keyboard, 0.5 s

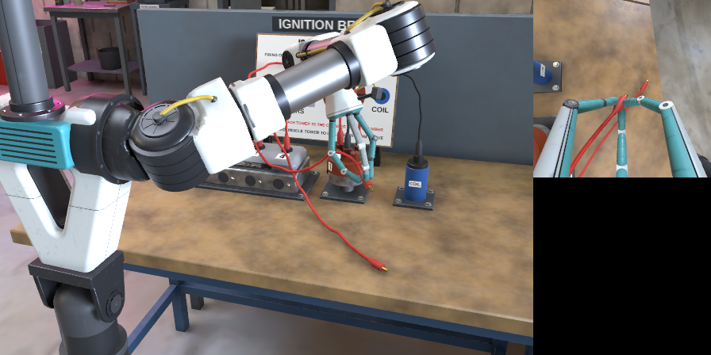R 199 548 1122, 27 89 -36, -78 -2 -63, 12, tips 0 -15 198, 7 4 196, -12 6 198. Base. Camera 699, -2 43 90, 100 4 0

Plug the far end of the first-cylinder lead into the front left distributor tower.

> a19 r26 w39 i17 e10 j1 x12 thumb -1 1 -1 index 1 0 0
